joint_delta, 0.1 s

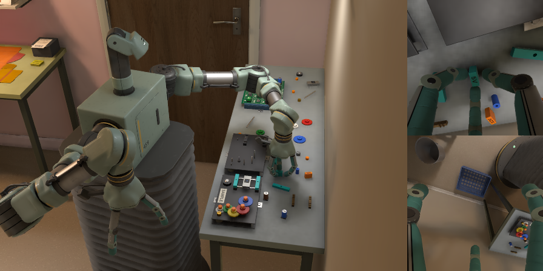R joints 170 77 -132 114 -134 164 54, 285 -444 321, 0 0 -100, 0 100 0, 142, tips 0 -82 147, 71 41 147, -71 41 147. L joints 77 42 -82 102 -136 112 138, 497 214 22, 0 0 -100, -43 90 0, 26, tips 0 21 147, 18 -10 147, -18 -10 147. Torso joints 344. Base. Camera 788 -1107 1164, -33 74 -59, 92 38 -4

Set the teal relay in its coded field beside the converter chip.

Rt500500500 L500500500500500500500490t500495500i495503500m505502500 B500500500
